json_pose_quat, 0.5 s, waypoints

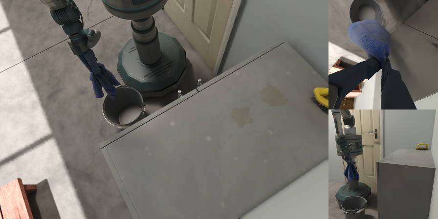R 291 -351 726, 46 -8 -88, 77 53 36, 5. Camera 875 -280 1498, -33 11 -94, 50 86 -7
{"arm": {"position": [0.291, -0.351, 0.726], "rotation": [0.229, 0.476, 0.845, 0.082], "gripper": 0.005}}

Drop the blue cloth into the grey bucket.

{"arm": {"position": [0.290, -0.350, 0.535], "rotation": [0.230, 0.477, 0.844, 0.085], "gripper": 0.000}}
